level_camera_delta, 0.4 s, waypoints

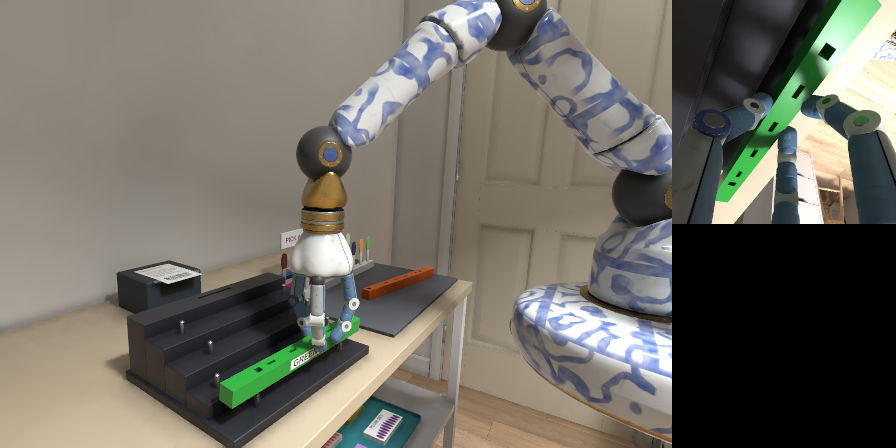R -16 257 540, 0 100 -2, 82 -1 -57, 26, tips 0 -19 151, 18 14 149, -17 14 149. Base. Camera 325, 0 18 98, 100 -3 0

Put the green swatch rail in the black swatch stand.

R500509499500500500485t500516493i496490498m504491497
